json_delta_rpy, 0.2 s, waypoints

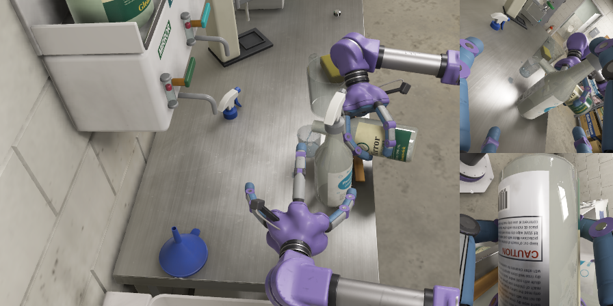R 525 -387 74, -13 81 -56, 86 37 34, 60, tips 0 -54 177, 53 3 178, 1 26 172, -20 0 173. L 714 -212 165, -9 -97 -24, -7 -24 97, 195, tips 0 110 179, 110 0 179, 0 -110 179, -110 0 179. Camera 728 505 1093, 11 -67 -73, -99 -3 -13

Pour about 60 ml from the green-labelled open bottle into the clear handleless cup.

{"right": {"position": {"x": -0.1, "y": -0.2, "z": 0.7}, "rotation": {"roll": -0.2, "pitch": -0.2, "yaw": 0.1}, "grip": 0.23, "thumb": {"thumb_x": 0.0, "thumb_y": 17.2, "thumb_z": -4.3}, "index": {"index_x": -29.9, "index_y": -2.5, "index_z": -10.2}, "middle": {"middle_x": -1.2, "middle_y": -12.3, "middle_z": -5.0}, "ring": {"ring_x": 20.0, "ring_y": 0.7, "ring_z": -10.2}}, "left": {"position": {"x": 0.3, "y": 0.1, "z": -0.1}, "rotation": {"roll": 0.1, "pitch": -0.2, "yaw": -0.4}}}
